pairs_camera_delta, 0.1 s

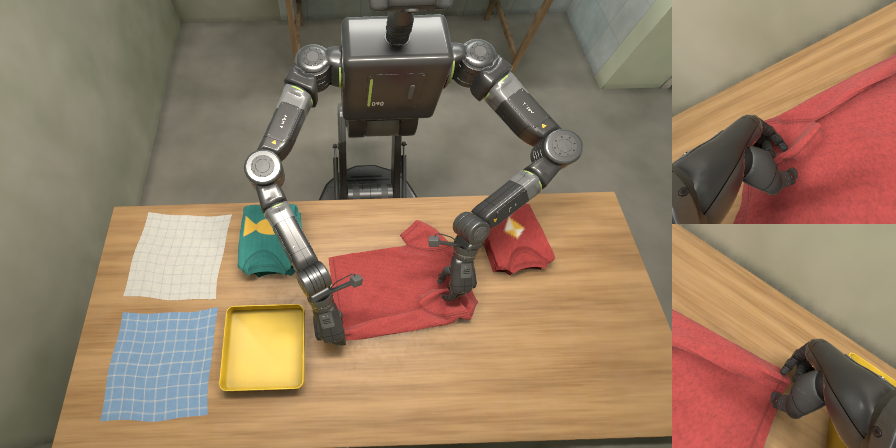R 16 300 1018, 21 38 90, 15 90 -41, 18, tips 15 24 124, 15 70 125, 6 43 75, -10 40 66, -21 39 59. L 316 191 1066, -20 44 88, -16 -90 42, 18, tips 15 -24 124, 15 -70 126, 7 -43 74, -10 -40 66, -21 -39 59. Base. Camera 1074, -1 -42 -91

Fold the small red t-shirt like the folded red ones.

R: position x=+0 y=-6 z=-9 rotation rx=-0.4 ry=-0.4 rz=-0.9 grip=+1 thumb thumb_x=+0 thumb_y=+0 thumb_z=+0 index index_x=+0 index_y=+0 index_z=+0 middle middle_x=+0 middle_y=+0 middle_z=+0 little little_x=-1 little_y=+0 little_z=+0 | L: position x=+0 y=-5 z=-9 rotation rx=-0.4 ry=+0.7 rz=+0.2 grip=+1 thumb thumb_x=+0 thumb_y=+0 thumb_z=+0 index index_x=+0 index_y=+1 index_z=+0 middle middle_x=+0 middle_y=+0 middle_z=+0 ring ring_x=+0 ring_y=+0 ring_z=+0 little little_x=+1 little_y=+0 little_z=-1 | base forward=+0 left=+0 turn_left=+0.0
